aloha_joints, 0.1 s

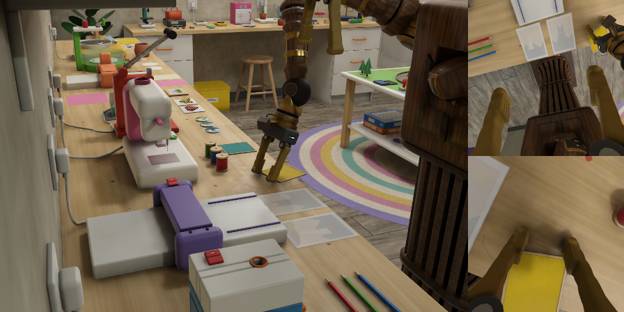R joints 122 24 16 118 37 24 -68, 465 -227 19, 40 9 -91, 22 -97 0, 45. L joints 150 -13 35 69 -8 -79 38, 457 -27 363, 0 0 -100, 0 -100 0, 100. Torso joints 341. Camera 906 747 497, -32 -87 -38, -94 34 1
[2.621, -0.225, 0.606, 1.211, -0.140, -1.372, 0.658, 1.00, 2.121, 0.423, 0.283, 2.062, 0.648, 0.414, -1.189, 0.45, 0.341]

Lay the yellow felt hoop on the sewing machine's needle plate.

[2.621, -0.225, 0.606, 1.210, -0.140, -1.372, 0.658, 1.00, 2.117, 0.440, 0.292, 2.083, 0.670, 0.474, -1.132, 0.45, 0.341]
